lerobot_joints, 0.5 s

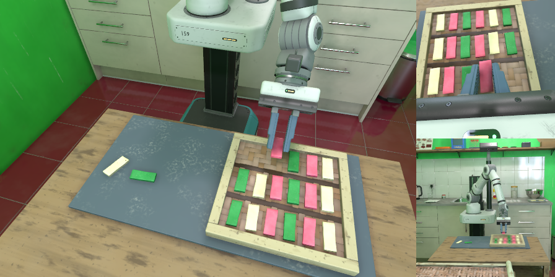R joints -41 42 113 64 -30 -32, 583 328 847, 71 3 -70, 5 -100 1, 21. Torso joints 485. Camera 955 308 1242, -64 -23 -73, -31 95 -2
{"j1.pos": -41.4, "j2.pos": 42.4, "j3.pos": 113.2, "j4.pos": 64.4, "j5.pos": -29.9, "j6.pos": -32.1, "grip.pos": 19, "t1.pos": 485.1}

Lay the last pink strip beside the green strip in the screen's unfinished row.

{"j1.pos": -42.0, "j2.pos": 43.1, "j3.pos": 112.8, "j4.pos": 64.3, "j5.pos": -30.2, "j6.pos": -31.0, "grip.pos": 16, "t1.pos": 485.0}
